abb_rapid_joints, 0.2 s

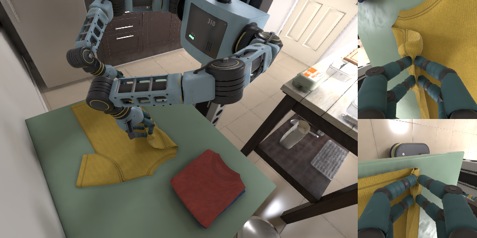R joints 90 25 -111 72 -58 97 43, 421 -139 46, -60 0 -80, -80 0 60, 0, tips 19 -7 131, 19 8 132, -19 3 131, -19 -13 130. L joints 95 17 -112 62 -64 101 24, 478 149 78, -46 14 -87, 84 -25 -49, 0, tips 19 2 131, 19 -14 131, -19 -8 132, -19 7 132. Torso joints 646. Base. Camera 673 471 596, -49 -43 -76, -77 62 14
T_ROB_R: MoveAbsJ [89.8,24.7,-110.6,71.7,-57.8,96.8,42.7], vmax, fine, tool0;
T_ROB_R: g_MoveTo 0.0;
T_ROB_R: Set_thumb [18.8,-7.3,130.8];
T_ROB_R: Set_index [18.6,7.9,131.8];
T_ROB_R: Set_middle [-18.6,3.0,131.3];
T_ROB_R: Set_ring [-18.6,-12.8,130.5];
T_ROB_L: MoveAbsJ [95.4,17.5,-112.5,62.3,-63.6,100.6,24.3], vmax, fine, tool0;
T_ROB_L: g_MoveTo 0.0;
T_ROB_L: Set_thumb [19.1,1.9,130.5];
T_ROB_L: Set_index [18.6,-13.9,130.5];
T_ROB_L: Set_middle [-18.6,-8.2,132.0];
T_ROB_L: Set_ring [-18.6,7.2,131.6];
Set_torso [646.3];
Set_base [0.0,0.0,0.0];

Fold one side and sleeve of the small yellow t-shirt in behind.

T_ROB_R: MoveAbsJ [87.8,21.8,-110.8,65.7,-56.5,99.7,40.2], vmax, fine, tool0;
T_ROB_R: Set_thumb [18.9,19.4,114.5];
T_ROB_R: Set_index [18.6,-29.9,102.9];
T_ROB_R: Set_middle [-18.6,-31.3,103.2];
T_ROB_R: Set_ring [-18.6,23.4,106.6];
T_ROB_L: MoveAbsJ [92.3,12.2,-113.6,53.8,-65.4,102.5,17.5], vmax, fine, tool0;
T_ROB_L: g_MoveTo 0.4;
T_ROB_L: Set_thumb [18.5,-22.0,114.1];
T_ROB_L: Set_index [18.6,23.0,106.6];
T_ROB_L: Set_middle [-18.6,31.1,103.1];
T_ROB_L: Set_ring [-18.6,-29.6,103.7];
Set_base [-0.1,-0.1,0.0];
